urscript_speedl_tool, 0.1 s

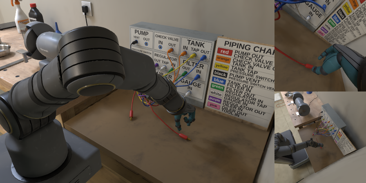R 160 489 591, 4 100 3, 85 -5 52, 17, tips 13 19 105, 13 60 105, 5 36 62. Base. Camera 550, 0 51 86, 100 1 0

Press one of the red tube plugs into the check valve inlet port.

speedl(in_tool([-0.007, -0.004, 0.098, 0.00, 0.01, -0.09]), a=5)
rq_move(204)
set_thumb([0.000, 0.000, 0.000])
set_index([0.000, 0.000, 0.000])
set_middle([0.000, 0.000, 0.000])
set_base([0.000, 0.000, 0.00])
